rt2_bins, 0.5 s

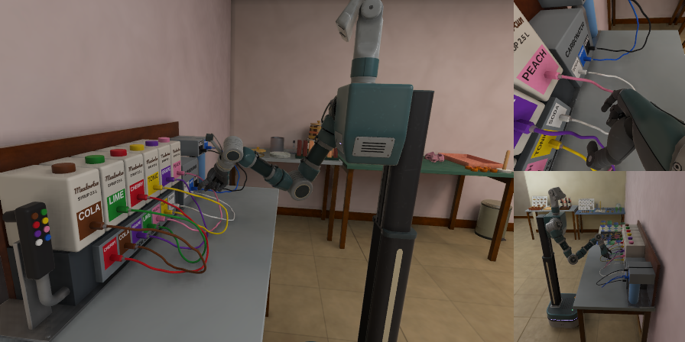R 579 -99 963, 62 24 -74, -4 -94 -34, 38, tips 16 10 113, 15 83 114, 7 44 74, -10 40 66, -21 39 59. Base. Camera 266 897 1290, 10 -97 -23, -99 -11 3

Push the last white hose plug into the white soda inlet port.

0 92 119 187 128 77 128 153 128 128 128 128 128 128 128 128 128 128 128 128 128 128 128 128 128 128
